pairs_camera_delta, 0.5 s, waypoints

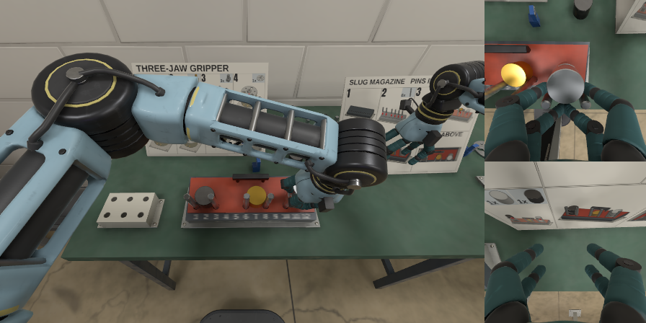R 423 -15 569, 0 64 77, 100 -1 1, 62, tips 19 -39 131, 19 39 131, -19 39 131, -19 -39 131. L 139 80 457, 0 40 91, 100 0 0, 42, tips 19 29 130, 19 -29 130, -19 -6 130, -19 3 130. Base. Head 0 50. Camera 554, 0 -64 -77

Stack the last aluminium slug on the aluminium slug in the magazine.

R: position x=+0 y=+0 z=+0 grip=-1 thumb thumb_x=+0 thumb_y=+0 thumb_z=+0 index index_x=+0 index_y=+0 index_z=+0 middle middle_x=+0 middle_y=+0 middle_z=+0 ring ring_x=+0 ring_y=+0 ring_z=+0 | L: position x=+1 y=+12 z=+20 rotation rx=+0.1 ry=+0.2 rz=-0.1 grip=-15 thumb thumb_x=+0 thumb_y=-33 thumb_z=-12 index index_x=+0 index_y=+50 index_z=-33 middle middle_x=+0 middle_y=+42 middle_z=-38 ring ring_x=+0 ring_y=-42 ring_z=-41 | base forward=+0 left=+0 turn_left=+0.0
